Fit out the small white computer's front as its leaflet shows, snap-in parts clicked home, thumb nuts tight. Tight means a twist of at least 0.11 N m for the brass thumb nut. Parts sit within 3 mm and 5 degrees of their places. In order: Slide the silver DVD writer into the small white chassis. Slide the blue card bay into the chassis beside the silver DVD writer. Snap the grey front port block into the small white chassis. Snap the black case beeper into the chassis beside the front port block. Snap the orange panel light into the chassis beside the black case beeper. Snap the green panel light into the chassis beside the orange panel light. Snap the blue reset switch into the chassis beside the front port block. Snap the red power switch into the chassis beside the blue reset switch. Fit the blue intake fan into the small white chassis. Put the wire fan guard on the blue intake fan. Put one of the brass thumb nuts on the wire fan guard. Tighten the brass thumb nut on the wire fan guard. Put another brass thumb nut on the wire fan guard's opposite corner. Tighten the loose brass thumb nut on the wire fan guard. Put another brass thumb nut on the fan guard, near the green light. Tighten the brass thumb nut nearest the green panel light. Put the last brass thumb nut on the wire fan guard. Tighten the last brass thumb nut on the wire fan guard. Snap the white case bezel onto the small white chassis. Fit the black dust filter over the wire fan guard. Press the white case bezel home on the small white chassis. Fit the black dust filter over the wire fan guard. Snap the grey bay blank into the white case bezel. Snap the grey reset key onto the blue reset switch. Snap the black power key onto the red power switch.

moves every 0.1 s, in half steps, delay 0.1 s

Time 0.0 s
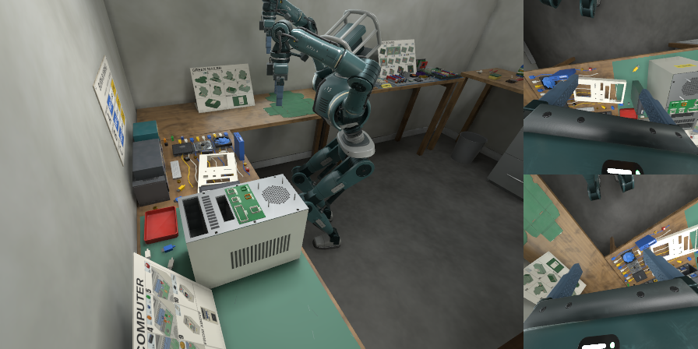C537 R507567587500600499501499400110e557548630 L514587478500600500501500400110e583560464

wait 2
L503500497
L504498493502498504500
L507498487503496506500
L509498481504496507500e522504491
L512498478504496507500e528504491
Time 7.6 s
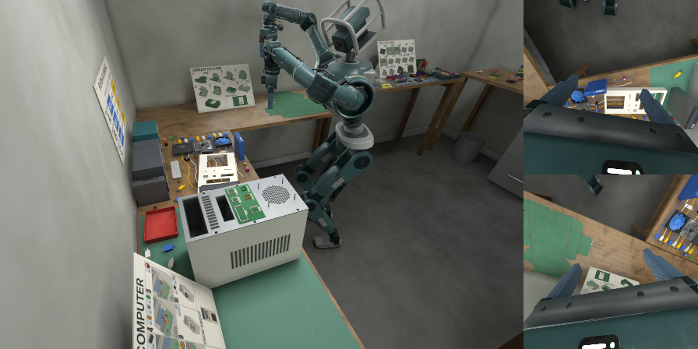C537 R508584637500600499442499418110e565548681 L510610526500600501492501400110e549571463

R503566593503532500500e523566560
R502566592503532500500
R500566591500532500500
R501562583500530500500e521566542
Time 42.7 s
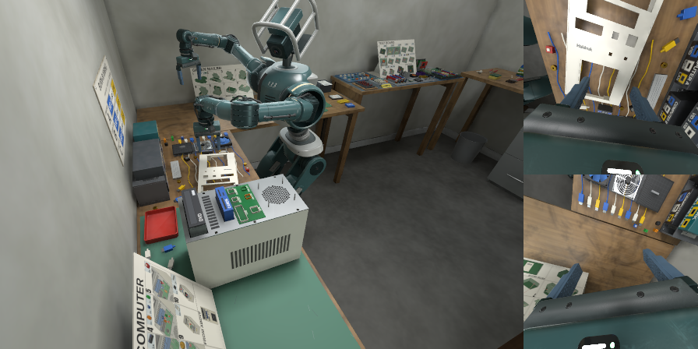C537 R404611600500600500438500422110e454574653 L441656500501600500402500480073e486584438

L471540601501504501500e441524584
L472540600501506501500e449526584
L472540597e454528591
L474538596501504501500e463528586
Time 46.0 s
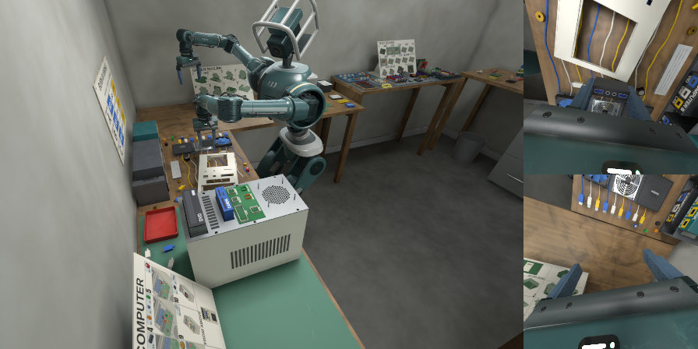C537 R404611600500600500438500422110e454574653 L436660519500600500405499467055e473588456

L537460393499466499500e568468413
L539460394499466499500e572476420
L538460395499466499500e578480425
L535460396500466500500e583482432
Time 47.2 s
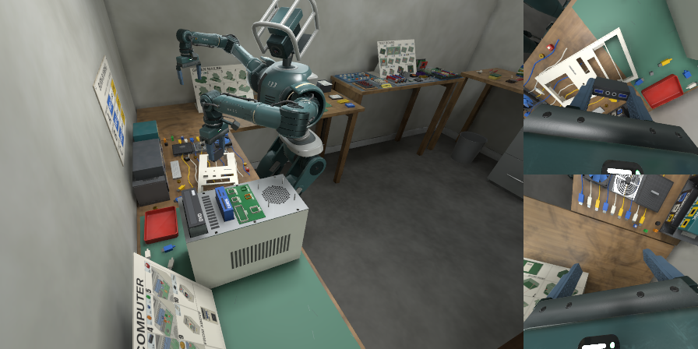C537 R404611600500600500438500422110e454574653 L458635454500600500451500413055e524579416

L533460397499468499500
L535460396499468499500
L535460396500466500500
L536460397500466500500
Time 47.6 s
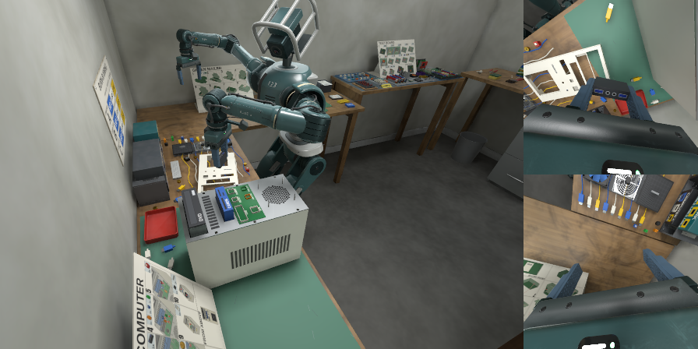C537 R404611600500600500438500422110e454574653 L465627433501600500472500404055e537581414

L536460397499468499500
L536458397499468499500e527498501
L535458396499466499500e520494502
L533462400497464500500e510496501
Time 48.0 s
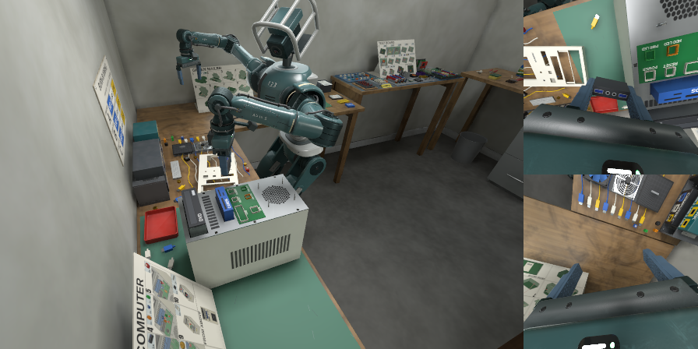C537 R404611600500600500438500422110e454574653 L473618411501600501495501400055e545583413

L533466400497462500500e504496501
L535472396500466500500e500492503
L537484393500472500500
L533510400499474499500
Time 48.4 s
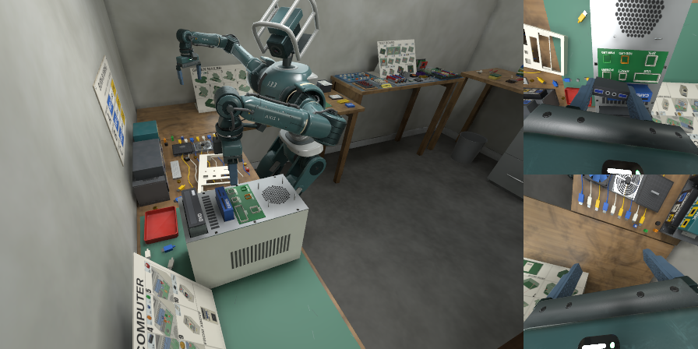C537 R404611600500600500438500422110e454574653 L480611390500600501521501402055e546582413

L528538414496476499500
L515552446497486500500
L505554477
L498534496
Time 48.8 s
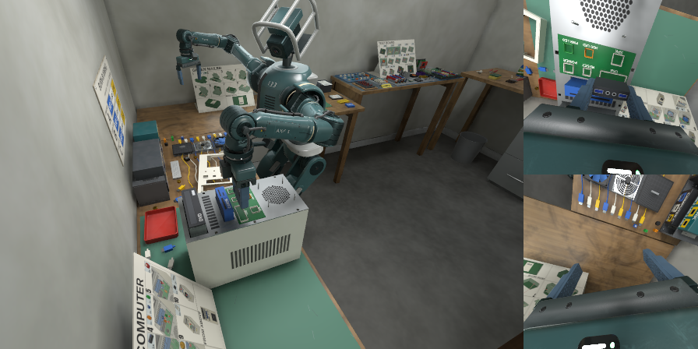C537 R404611600500600500438500422110e454574653 L486616373500600500536500407055e545584413

L499514501499500499500
L499500501
hold
L499500499
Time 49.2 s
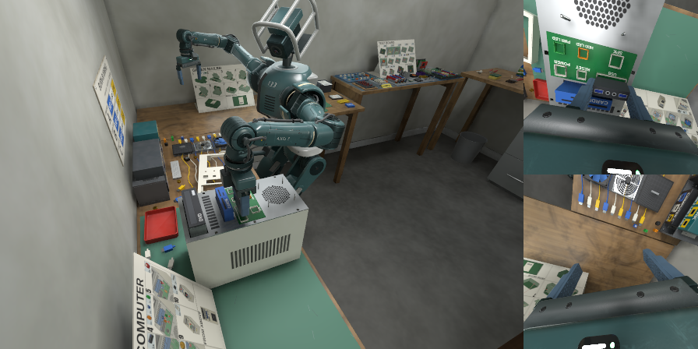C537 R404611600500600500438500422110e454574653 L486621372501600500536500407055e546585413

L500512500
L500522500
L500528500
L499528499
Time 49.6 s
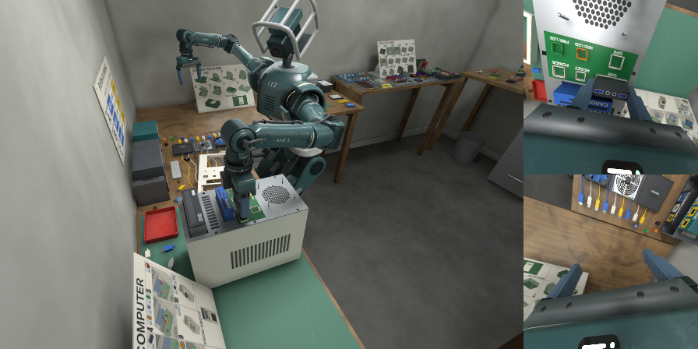C537 R404611600500600500438500422110e454574653 L486623372501600500536499407055e547586413

L500526500
L501534501
L501534501
L501530501
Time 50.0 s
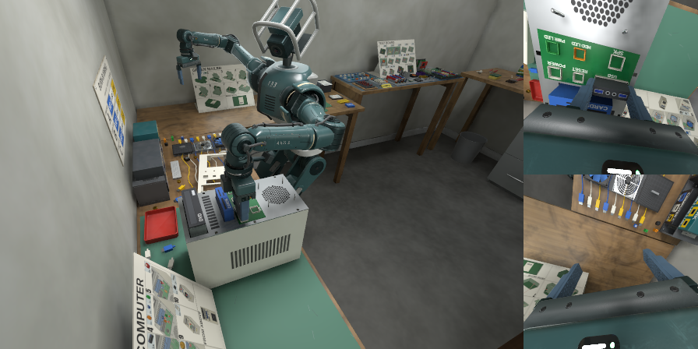C537 R404611601500600500438500421110e454573653 L486625372500600499536499407055e547587412

L501518501
L501504501
L501498501
L501494501e499490501
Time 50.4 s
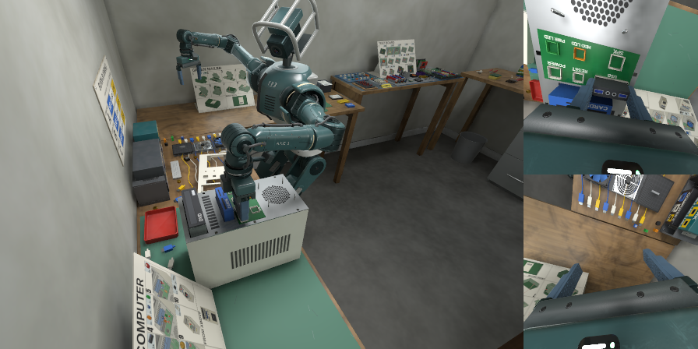C537 R404611601500600500438500422110e454574653 L486625372501600499536499407055e547587412

L501492501
hold
hold
L501498501500500500500
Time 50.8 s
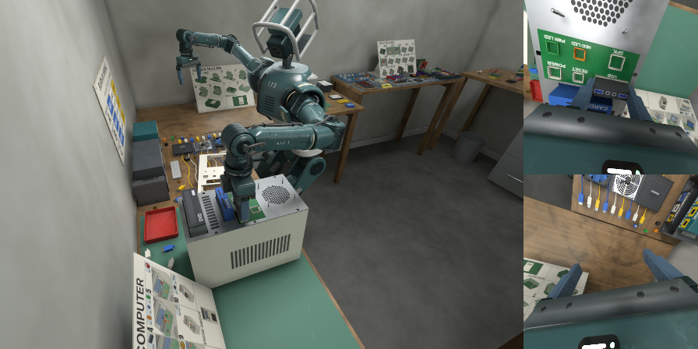C537 R404611600500600500438500422110e454574653 L486625372501600499536499407055e547586413

hold
hold
hold
L500500500
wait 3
L501500501500500500510
L501500501500500500509
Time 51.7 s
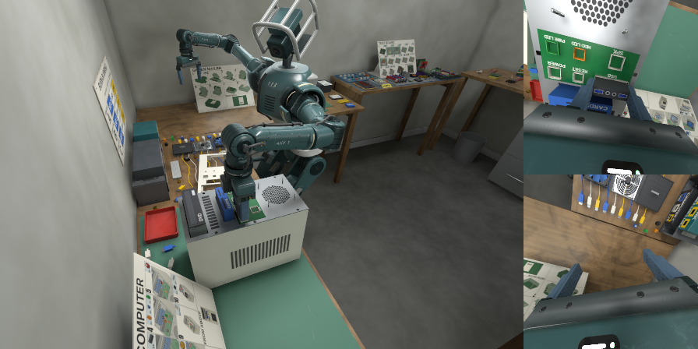C537 R404611600500600500438500422110e454574653 L486625372500600499536499407055e547586413

hold
hold
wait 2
R488494486502498504460 L499468501
R471492470503494508460 L497440509
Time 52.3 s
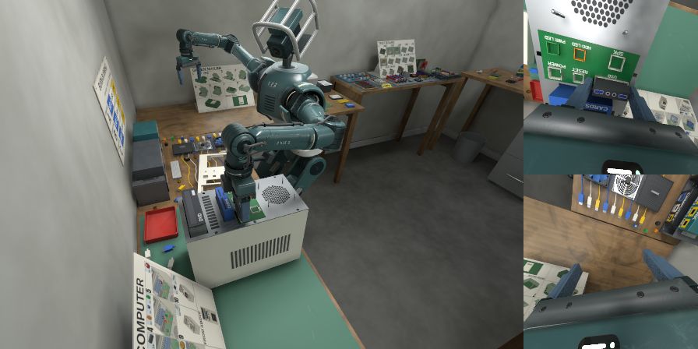C537 R404611600500600500438500422110e454574653 L486625372500600499536499407064e547586413

R450512448505490515460 L491438533
R434536433506488522460 L487458561
R427550423507486525460 L482474587
R424550421507484525460 L478480605
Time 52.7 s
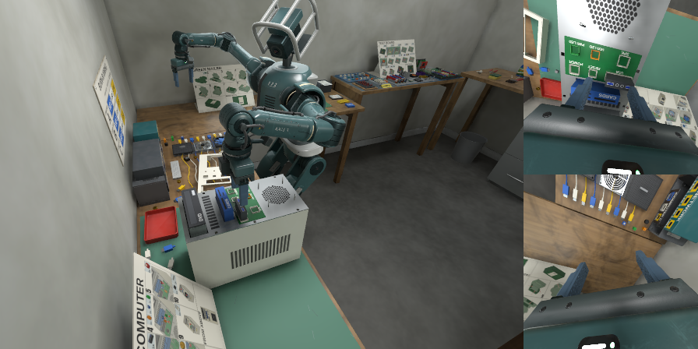C537 R395613591490599503443497418081e449569645 L484614379500600499536499407064e547584413

R424552421507484525462 L477482613503498500500e509492503
R425556422507484528500 L477482615
R433566429505484530500 L476484614
R438578437507484528500 L477488610
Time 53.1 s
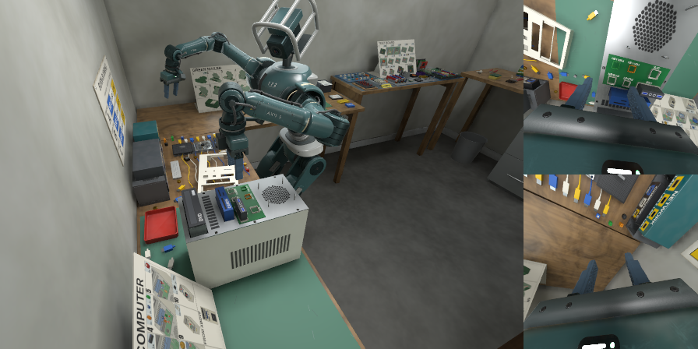C537 R379624575472596507453492412045e439568631 L480610401500600499537499407064e549583413

R450592451505490518500 L482498584
R465602462 L488508554
R481610477e471556473 L494512527
R491616486e475568485
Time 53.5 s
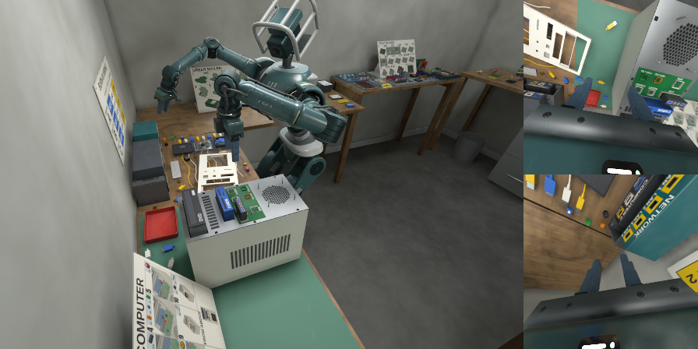C537 R368642564460591508460491409034e431574620 L476609419500600499537499407064e546581414

R497618494e481566491
R501612499e485554486
R501590501499500501500e490540488
R500566500e494530492
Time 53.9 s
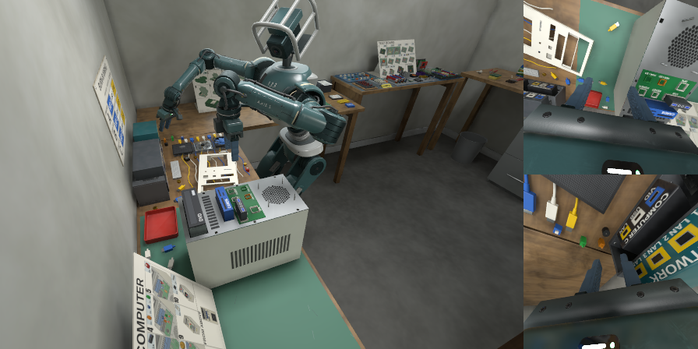C537 R367665563459591508460490409034e427587616 L476610420500600500537500407064e546581414

R500536500e497514494
L500500500
hold
hold
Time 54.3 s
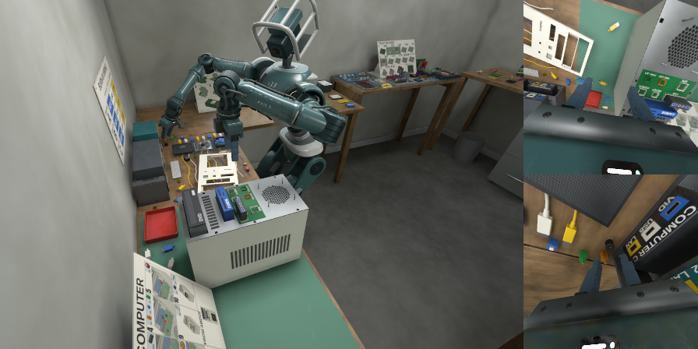C537 R367675563459591508460490409034e425591615 L476610420500600500537500407064e546581414

R500466500
R500432500
R499404499
R500398500500498500492
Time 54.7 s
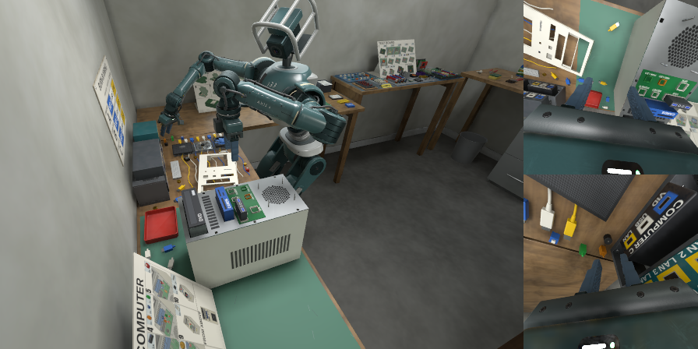C537 R367668563459591507460489409034e426588616 L476610420500600500537500407064e546581414

R497400500500494500500
R497412500501486499500
R496446499506466497500
R491480497510444498500
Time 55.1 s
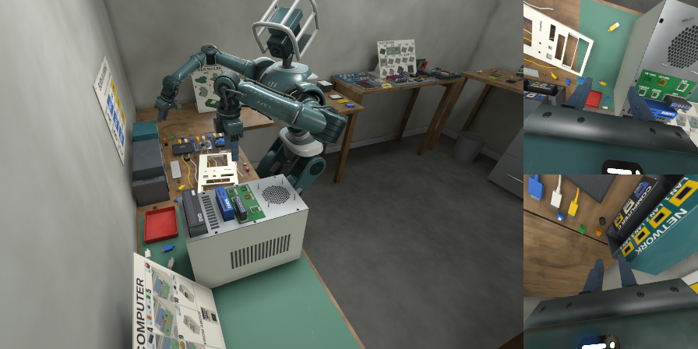C537 R367648563458591505465490407026e429580620 L476610420500600500537500407064e546581414

R490500496510432501500e506504520
R491504497510430501500
R491508497510432501500
R491520497508438500500
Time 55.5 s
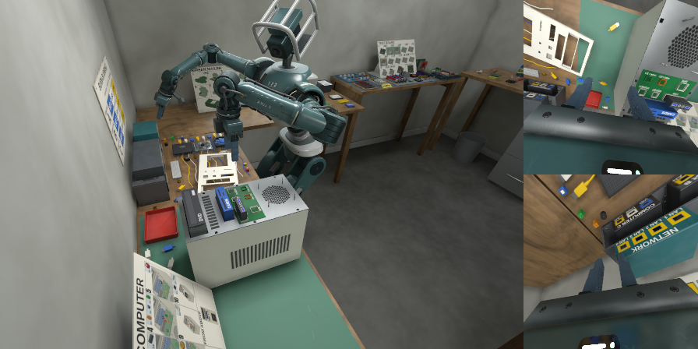C537 R365645562459591493508496400026e431580625 L476610420500600500537500407064e546581414

R496556499504460501500
R499588501
R501608501500498500500
R500602500e487536482
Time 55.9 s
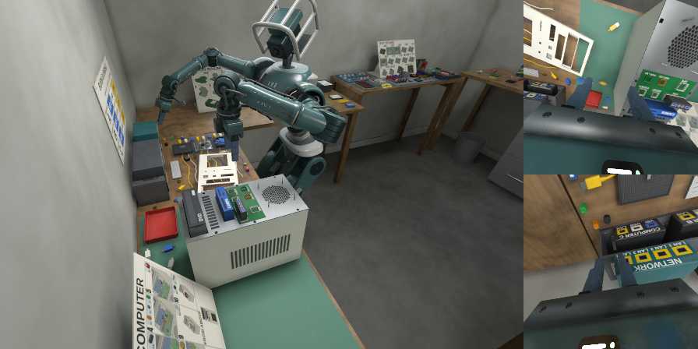C537 R364656562462591485537500407026e430586626 L476610420500600500537500407064e546581414

R501584499e489526482
R501558499
R500530500
R499510501
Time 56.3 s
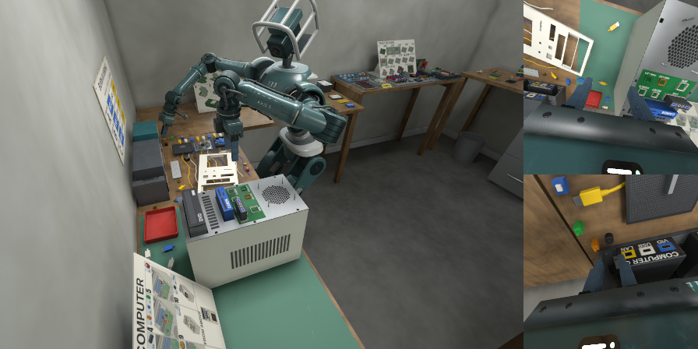C537 R364673562462591485537500407026e428592623 L476610420500600500537500407064e546581414

R500500500
hold
R500504500
R500526497
R500550494
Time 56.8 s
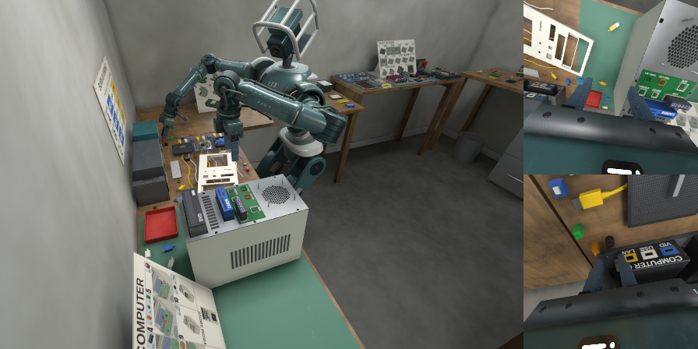C537 R364675562462591485537500407026e428593623 L476610420500600500537500407064e546581414

R501556496
R499544499
R500528500
hold
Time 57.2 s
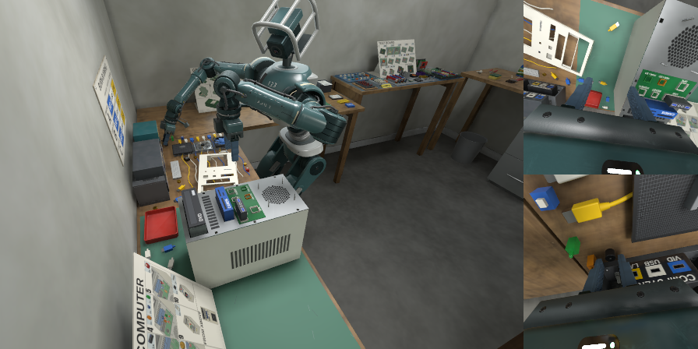C537 R364685561462591485537500407026e426598620 L476610420500600500537500407064e546581414

hold
R500498500500500500482
hold
hold
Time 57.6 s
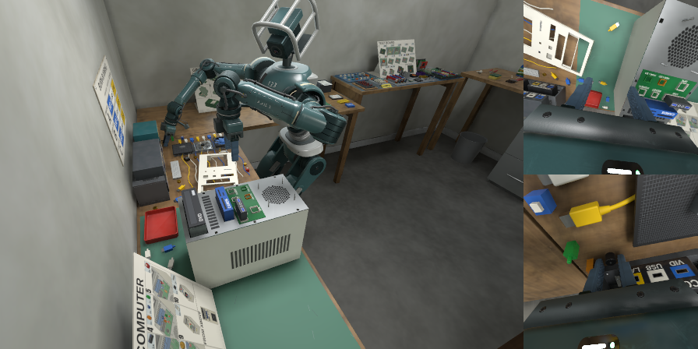C537 R364686561462591485537500407021e426599619 L476610420500600500537500407064e546581414

hold
hold
hold
R500466500
R500430500
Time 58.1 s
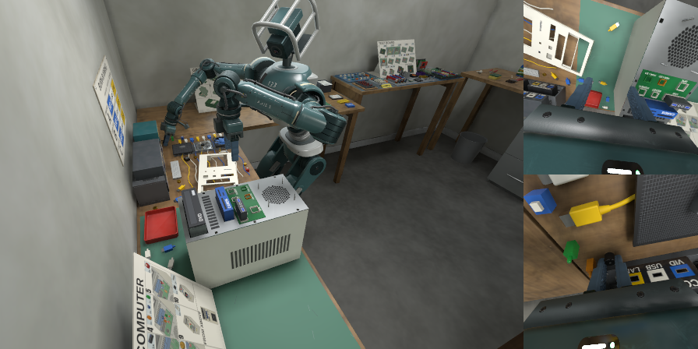C537 R364686561462591485537500407016e426599619 L476610420500600500537500407064e546581414

R499402499
R500396500
R499388499
R500388500e513448512
